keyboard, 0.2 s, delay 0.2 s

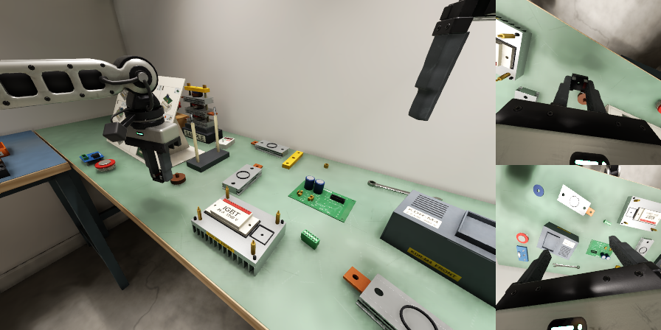R 239 46 189, 0 100 0, -98 0 19, 110. L -202 240 378, -1 100 0, -93 -1 38, 28. Base. Camera 328, 0 50 87, 100 0 0

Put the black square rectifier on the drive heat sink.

L> d33 r7 s19 e14 x10
